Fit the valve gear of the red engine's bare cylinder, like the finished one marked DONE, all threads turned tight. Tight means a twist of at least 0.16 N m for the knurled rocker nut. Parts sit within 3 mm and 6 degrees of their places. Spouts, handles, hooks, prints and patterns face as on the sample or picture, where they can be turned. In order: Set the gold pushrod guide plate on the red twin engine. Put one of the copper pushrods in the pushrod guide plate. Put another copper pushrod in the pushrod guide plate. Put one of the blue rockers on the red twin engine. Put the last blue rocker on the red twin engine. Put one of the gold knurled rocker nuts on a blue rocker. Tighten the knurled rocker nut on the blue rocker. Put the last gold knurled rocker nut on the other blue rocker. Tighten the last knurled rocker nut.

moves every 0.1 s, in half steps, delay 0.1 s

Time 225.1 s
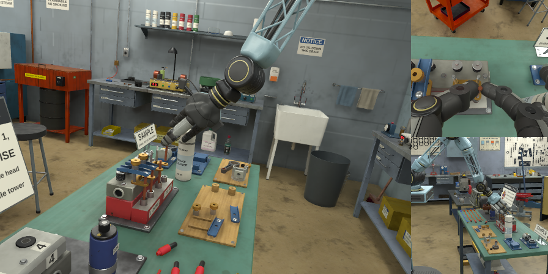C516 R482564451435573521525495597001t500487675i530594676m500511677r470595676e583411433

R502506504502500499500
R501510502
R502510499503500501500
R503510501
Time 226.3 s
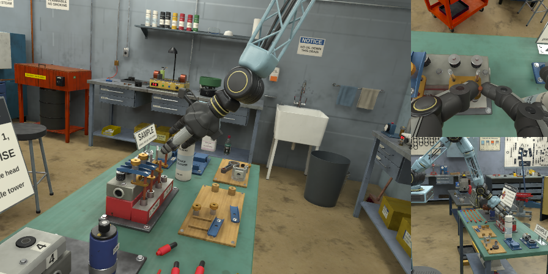C516 R483570452435573522525493597001t500487675i530594676m500511677r470595676e579416436

R500512500
R500512500
R500510500
R500510500
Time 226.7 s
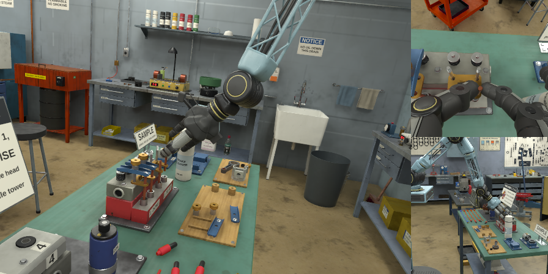C516 R482573452435573522525493597001t500487675i530594676m500511677r470595676e578418437

R500510500
R500510500
R502510499
R502510499
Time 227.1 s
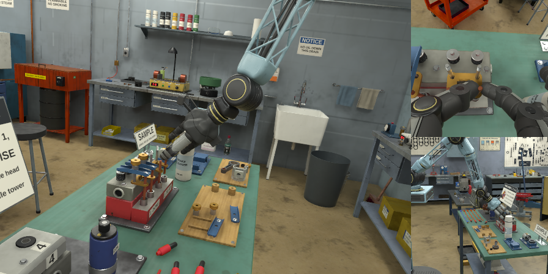C516 R483575452435573522525493597001t500487675i530594676m500511677r470595676e577420438

R500510500
R498510501
R500510500t500509496m500485494e489504496
Rt500503499m500495498e491502495
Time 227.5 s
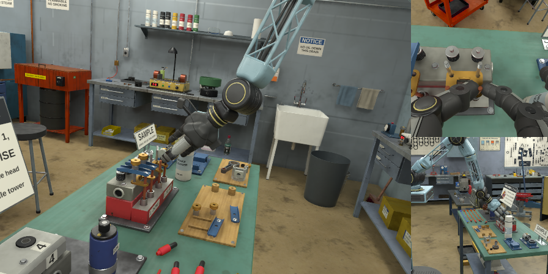C516 R482577452435573522525493597001t500487675i530594676m500511677r470595676e576421439

Rt500499500m500501500
hold
Rt500499500
Rt500499500m500500499
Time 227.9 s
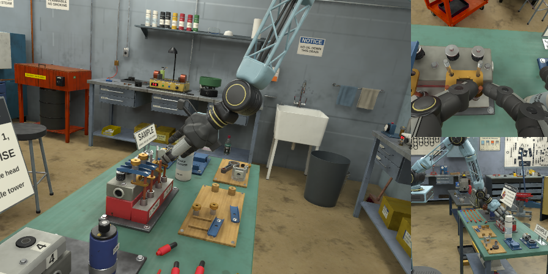C516 R483578452435573522525493597005t500486676i530594676m500514678r470595676e575421438

Rt500497500i500504498m500503500r500504498
Rt500496500
Ri500505498r500505498
Ri500513493r500514492
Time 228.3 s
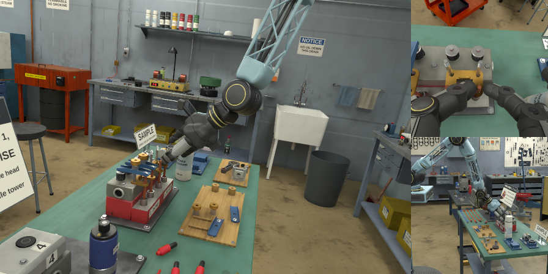C516 R483578452435573522525493597010t500482676i530598674m500516678r470598674e575421438

Ri500515491m500501500r500519488
Rt500499500i500515490r500518488
Ri500512492
Rr500509493
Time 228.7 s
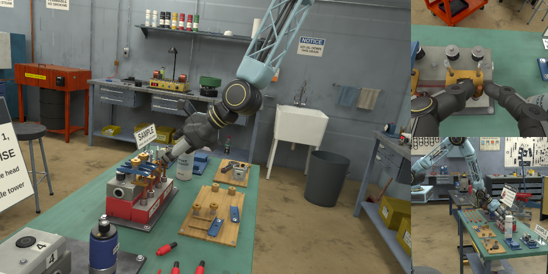C516 R483578451435573522525493597012t500481676i530615664m500517678r470618663e575421438

Ri500505497r500507494
Ri500505497r500505496
Rr500503497
Rr500502498
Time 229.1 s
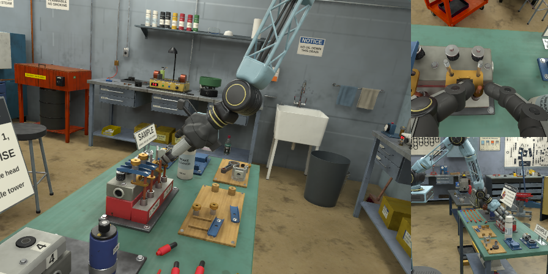C516 R483578452435573522525493597013t500481676i530623659m500517678r470624658e575421438

Rr500501499
R498498501r500501500
R495492503
R491490504r500499501
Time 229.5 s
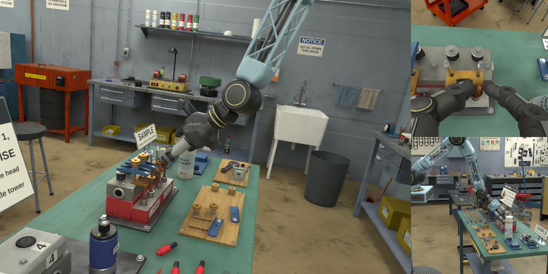C516 R482577452435573522525493597013t500481676i530623659m500517678r470625657e575421438

R491488504
R493492503r500499501
hold
Rr500499501
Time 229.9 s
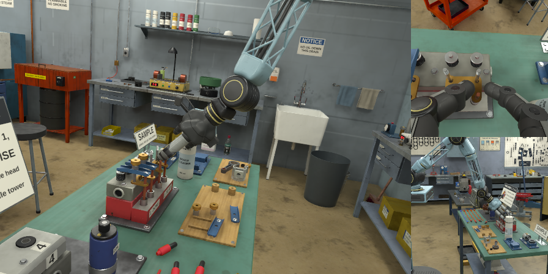C516 R481575452435573522525493597013t500481676i530623659m500517678r470623658e575420437

Rr500500499
Rr500499500
R500502500i500501499r500501499
R498504501r500502499
R495506503r500502499
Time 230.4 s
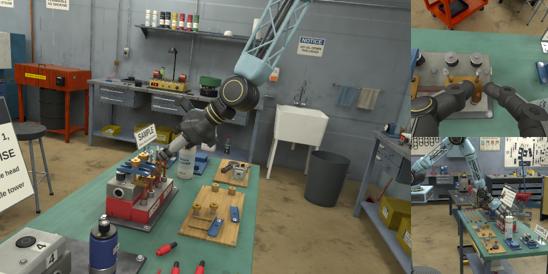C516 R481576452435573522525493597013t500481676i530623658m500517678r470623658e575421437

R494506501i500501499
R496506500r500502498
R500500500r500499500
Rr500499500
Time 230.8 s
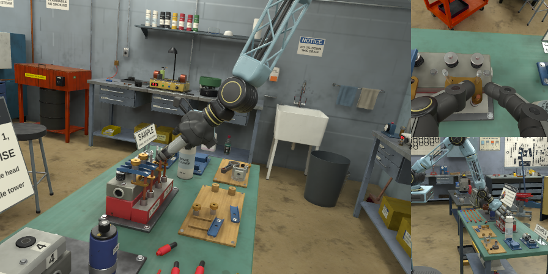C516 R480576452435573522525493597012t500482675i530624657m500517678r470625657e574421437

Rt500499501r500502498
hold
Rr500505496
Rt500498500r500504496
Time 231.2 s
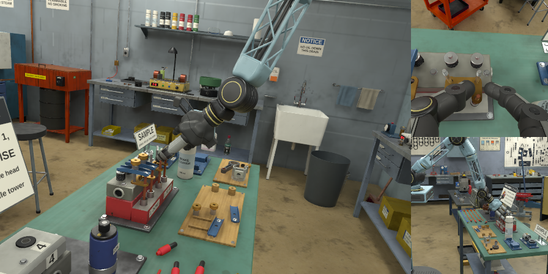C516 R480576452435573522525493597012t500481676i530624657m500517678r470622660e575421437

R500500500r500502498
R504496500
R506494499
Rt500500501
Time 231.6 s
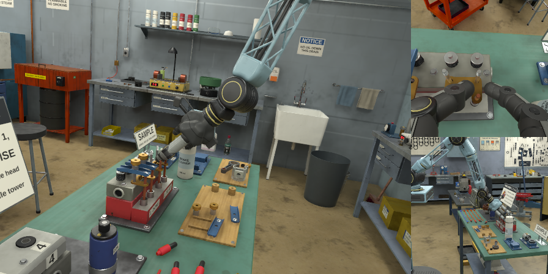C516 R480576453435573522525493597014t500480676i530624657m500517678r470625657e575421437

R502498499t500501500
hold
hold
R500488500t500498500m500502500
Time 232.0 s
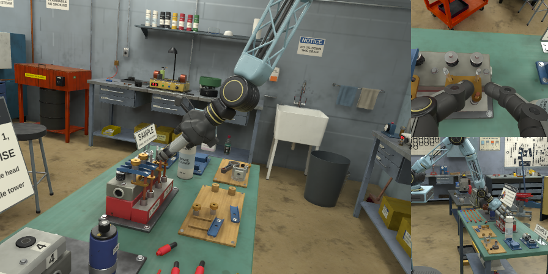C516 R481576452435573522525493597014t500480676i530624657m500517678r470625657e575420437

R500474500t500495500m500506500
R505454496503496497500t500492500m500509500
R508444490505492491500t500492500m500508500
R516446482510482484500
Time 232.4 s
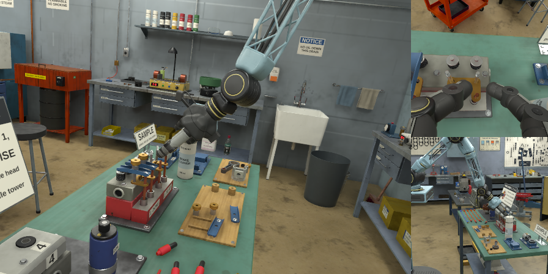C516 R481569452436574521523492597025t500475676i530624657m500524678r470625657e579413432

R526462470518472476500
R535486462521462470500
R541504455523454465500
R543516456523450463500
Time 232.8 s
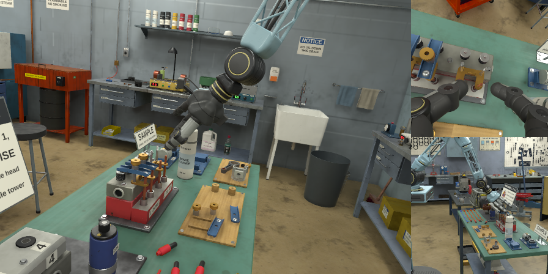C516 R488563445445581518498477597033t500471676i530624657m500527678r470625657e579404417

R545520455521448464500
R546524452519446465500
R546524452516446464500
R544524453513444465500
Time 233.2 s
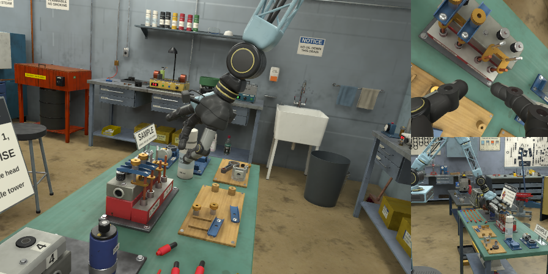C516 R497567437459590514460468586033t500471676i530624657m500527678r470625657e576402409

R545524455511444466500
R545526455507442468500
R544528453505442469500
R543532456501442469500
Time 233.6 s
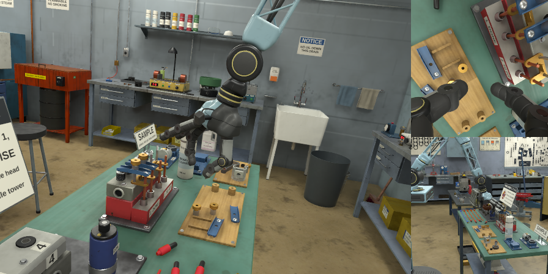C516 R508573425479597508418478553033t500471676i530624657m500527678r470625657e573403406

R543538456498444472500
R538544463495450476500
R532550465495458480500e475538536
R523554474495468485500
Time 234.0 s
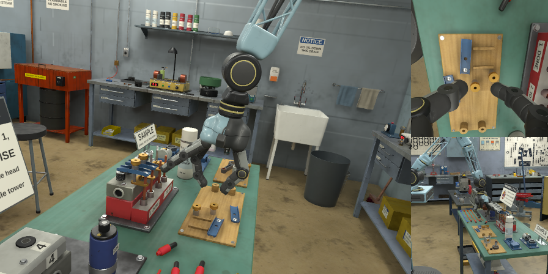C516 R517580417494600503402494520033t500471676i530624657m500527678r470625657e571407410

R517556483498478490500
R509544491497488495500
R505530496
R502514499
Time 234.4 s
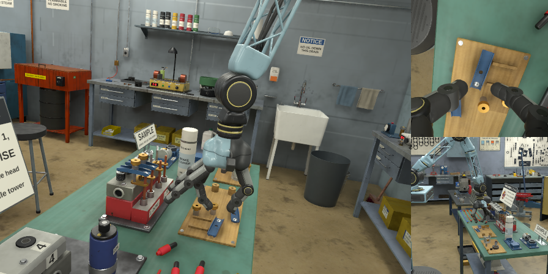C516 R521592413502600500400502502033t500471676i530624657m500527678r470625657e563416415

hold
hold
R501500502
hold
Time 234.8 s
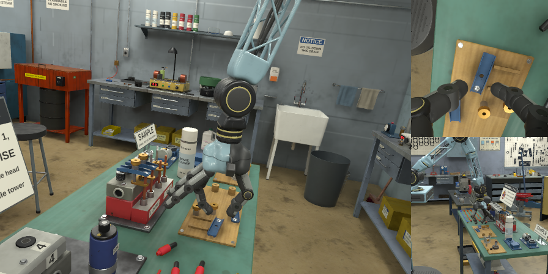C516 R521593413502600500400502502033t500471676i530624657m500527678r470625657e563416415

hold
R499510498500498500500
R497520499
R496530500501498502500
